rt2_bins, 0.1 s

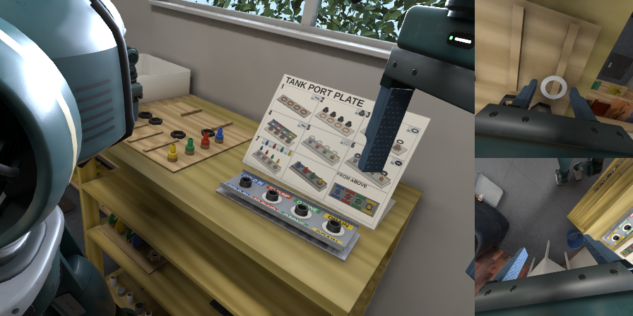R 383 -291 1226, 0 0 -100, 0 100 0, 110. L 99 698 886, 0 2 -100, -67 75 2, 64. Base. Camera 198 -449 1341, 24 85 -46, 97 -20 13

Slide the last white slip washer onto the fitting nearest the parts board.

0 128 128 128 128 128 128 0 128 128 128 128 128 128 149 128 128 128
